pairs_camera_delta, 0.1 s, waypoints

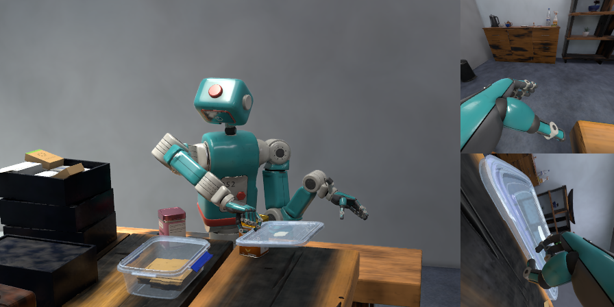R 53 201 1765, 22 95 -21, 90 -28 -32, 6, tips 11 21 73, 11 44 73, 4 30 41, -7 28 37, -14 28 33. L 365 184 2048, 20 78 -60, -97 6 -24, 63, tips 10 8 81, 14 -69 82, 3 -70 83, -8 -70 80, -19 -69 68. Camera 706, -2 -98 -22

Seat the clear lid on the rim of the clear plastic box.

R: position x=-13 y=+0 z=+0 rotation rx=+0.0 ry=+0.0 rz=-0.1 grip=-6 thumb thumb_x=+3 thumb_y=+19 thumb_z=-12 index index_x=+4 index_y=-19 index_z=-14 middle middle_x=+0 middle_y=-1 middle_z=+0 ring ring_x=+0 ring_y=+0 ring_z=+0 little little_x=+0 little_y=+0 little_z=+0 | L: position x=+1 y=+0 z=+0 rotation rx=+0.0 ry=+0.2 rz=+0.1
